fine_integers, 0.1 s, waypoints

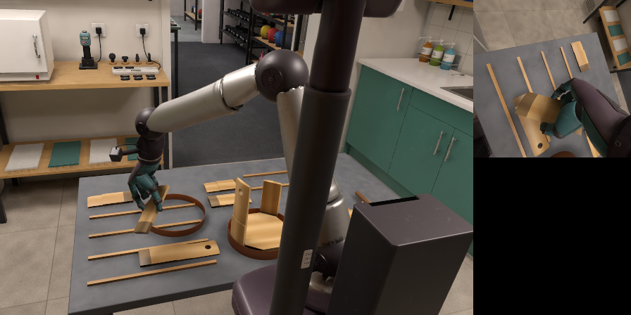R 417 315 134, -38 -28 -88, 73 50 -47, 35, tips 15 12 124, 15 79 125, 6 45 63, -10 43 56, -22 41 51. Base. Camera -414 386 729, 83 -30 -47, -30 -95 7
41713,31476,13405,-13278,-25259,6414,3490,1473,1210,12434,1524,7935,12523,639,4466,6266,-991,4321,5585,-2166,4136,5121,0,0,0

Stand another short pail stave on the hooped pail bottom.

43043,25799,14405,-17484,-23289,8813,1995,1514,2573,12329,1629,6680,12355,640,4468,6257,-1003,4350,5560,-2099,4050,5203,6,-17,-1
